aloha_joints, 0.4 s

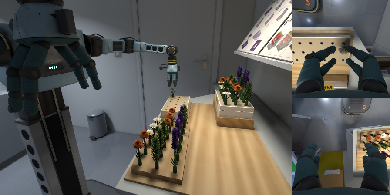R joints 138 55 -124 107 -64 90 134, 438 -250 347, 0 0 -100, 0 100 0, 112, tips 19 -66 131, 19 66 131, -19 66 131, -19 -66 131. L joints 78 87 -87 81 91 -81 -90, 414 567 161, 1 0 -100, -9 100 0, 24, tips 19 20 131, 19 -20 131, -19 -20 131, -19 20 131. Torso joints 727. Base. Camera 685 -422 413, -41 85 -32, 91 42 -6
[1.362, 1.512, -1.514, 1.414, 1.581, -1.411, -1.579, 0.21, 0.019, 0.020, 0.131, 0.019, -0.020, 0.131, -0.019, -0.020, 0.131, -0.019, 0.020, 0.131, 2.405, 0.954, -2.162, 1.872, -1.109, 1.566, 2.347, 1.00, 0.019, -0.066, 0.131, 0.019, 0.066, 0.131, -0.019, 0.066, 0.131, -0.019, -0.066, 0.131, 0.727, 0.000, 0.000, 0.000]

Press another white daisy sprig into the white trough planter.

[1.378, 1.509, -1.460, 1.703, 1.546, -1.487, -1.287, 0.24, 0.019, 0.021, 0.131, 0.019, -0.021, 0.131, -0.019, -0.021, 0.131, -0.019, 0.021, 0.131, 2.404, 0.954, -2.162, 1.871, -1.109, 1.565, 2.347, 1.00, 0.019, -0.066, 0.131, 0.019, 0.066, 0.131, -0.019, 0.066, 0.131, -0.019, -0.066, 0.131, 0.727, 0.000, 0.000, 0.000]
